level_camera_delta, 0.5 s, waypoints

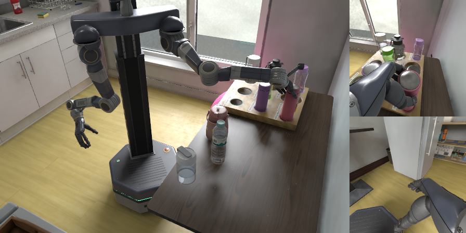R -522 1084 1274, 60 80 -11, -18 0 -98, 96, tips 15 -12 123, 21 106 124, 4 106 125, -13 107 122, -28 104 102. L 568 745 1199, 61 79 2, 3 0 -100, 53, tips 15 -12 124, 21 -79 125, 3 -80 126, -13 -74 121, -28 -75 109. Base. Camera 1692, -2 59 81, 100 3 0

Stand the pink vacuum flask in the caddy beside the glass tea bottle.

R500500500500500500500 L499512501500500498485t502478497i500512499m501510498r500501500l500500500 B500500500
